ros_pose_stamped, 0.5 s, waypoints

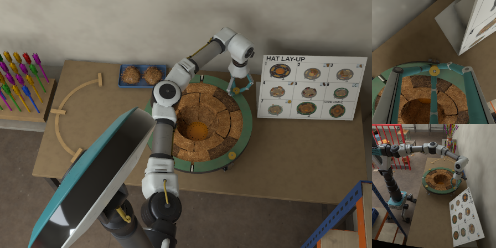R -125 -862 138, 0 0 -100, -52 85 0, 22, tips 0 -17 198, 17 6 198, -15 8 198. Base. Camera -141 180 1748, 11 -46 -88, -98 -18 -2
pose: {position: {x: -0.1247, y: -0.8618, z: 0.1382}, orientation: {x: 0.270, y: -0.963, z: -0.002, w: 0.000}}
gripper: {position: 0.0220}
thumb: {thumb_x: 0.0000, thumb_y: -0.0171, thumb_z: 0.1982}
index: {index_x: 0.0175, index_y: 0.0060, index_z: 0.1984}
middle: {middle_x: -0.0145, middle_y: 0.0081, middle_z: 0.1985}
base: {forward: 0.0000, left: 0.0000, turn_left: 0.000}

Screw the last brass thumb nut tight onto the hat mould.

pose: {position: {x: -0.1302, y: -0.8625, z: 0.1385}, orientation: {x: 0.203, y: -0.979, z: -0.004, w: 0.004}}
gripper: {position: 0.0061}
thumb: {thumb_x: 0.0010, thumb_y: 0.0039, thumb_z: 0.1902}
index: {index_x: -0.0173, index_y: 0.0016, index_z: 0.1855}
middle: {middle_x: 0.0099, middle_y: -0.0140, middle_z: 0.1848}
base: {forward: 0.0000, left: -0.0001, turn_left: 0.000}
